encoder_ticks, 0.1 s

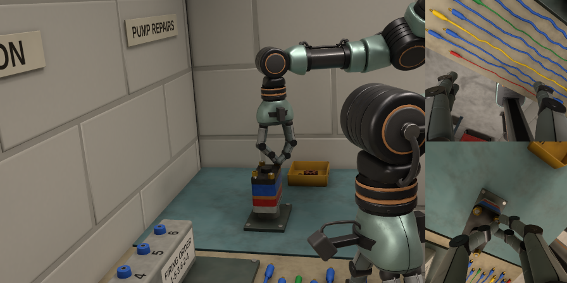R joints 7 36 83 36 -92 170, 447 -463 144, 0 1 -100, -100 -10 0, 0, tips 0 -4 142, 12 13 149, -12 2 144. L joints 24 0 77 0 -101 90, 545 239 162, 0 0 -100, 0 -100 0, 126, tips 0 75 145, 12 -74 147, -12 -74 147. Torso joints 897. Base. Camera 789 686 521, -15 -95 -26, -98 18 -8
2133,2457,2990,2458,1002,3986,0,0,-4,142,12,13,149,-12,2,144,2322,2047,2923,2046,898,3072,126,0,75,145,12,-74,147,-12,-74,147,897,0,0,2048

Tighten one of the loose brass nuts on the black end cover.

2136,2459,2980,2455,1010,3967,0,0,-1,141,12,5,146,-12,0,143,2324,2045,2922,2043,897,3072,126,0,75,145,12,-74,147,-12,-74,147,897,0,0,2048
